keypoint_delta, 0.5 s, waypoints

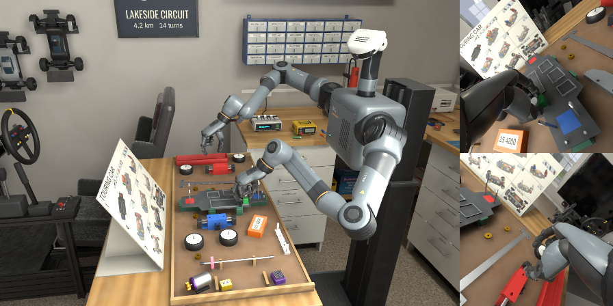R -74 602 1357, 0 100 0, -95 0 -31, 29, tips 17 15 123, 26 77 124, 6 44 75, -13 41 67. L 61 670 1088, -2 100 3, 99 2 14, 13, tips 17 -33 122, 25 -63 124, 6 -63 123, -14 -43 57. Base. Camera 737, 0 41 91, 100 -1 0

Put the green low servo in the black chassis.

R499501500504500502496500499t500500500i500500500m500499500r500500500 L498513501491500496517501500t505465482i499518493m500518491r500500500 B500500500
